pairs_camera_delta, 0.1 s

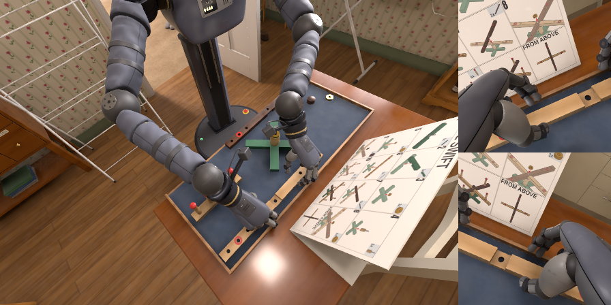R 102 166 595, 36 29 89, 68 57 -46, 40, tips 15 19 125, 23 74 126, 6 74 125, -10 40 66, -22 39 60. L 204 72 634, -8 68 72, -68 -57 46, 36, tips 15 -21 124, 23 -72 125, 7 -72 125, -10 -40 66, -21 -39 60. Base. Camera 659, -14 -51 -85

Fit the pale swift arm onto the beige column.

R: position x=+2 y=+6 z=+9 rotation rx=-0.1 ry=+0.0 rz=+0.0 grip=+1 thumb thumb_x=+0 thumb_y=+0 thumb_z=+0 index index_x=+0 index_y=+0 index_z=+0 middle middle_x=+0 middle_y=+0 middle_z=+0 ring ring_x=+0 ring_y=+0 ring_z=+0 little little_x=+0 little_y=+0 little_z=+0 | L: position x=+2 y=+6 z=+9 rotation rx=+0.1 ry=+0.0 rz=+0.0 grip=+1 thumb thumb_x=+0 thumb_y=+0 thumb_z=+0 index index_x=+0 index_y=+0 index_z=+0 middle middle_x=+0 middle_y=+0 middle_z=+0 ring ring_x=+0 ring_y=+0 ring_z=+0 little little_x=+1 little_y=+0 little_z=+0
